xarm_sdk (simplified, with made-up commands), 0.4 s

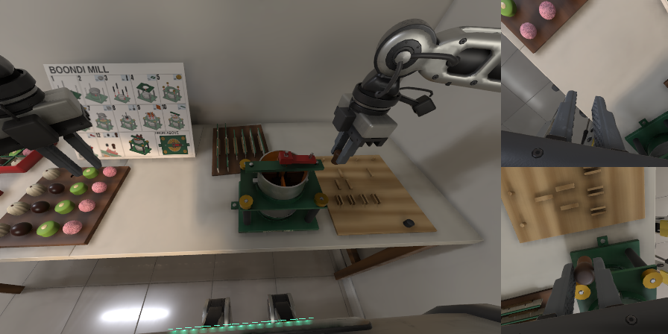R 387 -231 1014, 0 2 -100, -100 -1 0, 22. L 341 290 1061, 1 0 -100, 57 -82 0, 20. Base. Camera 118 -4 1292, 66 -4 -75, -6 -100 0
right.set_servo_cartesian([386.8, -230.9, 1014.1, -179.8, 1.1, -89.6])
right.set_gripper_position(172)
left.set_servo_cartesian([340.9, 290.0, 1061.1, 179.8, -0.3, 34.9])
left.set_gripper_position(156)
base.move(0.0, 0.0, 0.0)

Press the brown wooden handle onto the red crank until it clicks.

right.set_servo_cartesian([362.3, -170.2, 1104.8, -180.2, 2.9, -91.1])
right.set_gripper_position(2)
left.set_servo_cartesian([340.9, 289.9, 1061.2, 179.8, -0.3, 34.9])
base.move(-0.1, 0.0, 0.0)
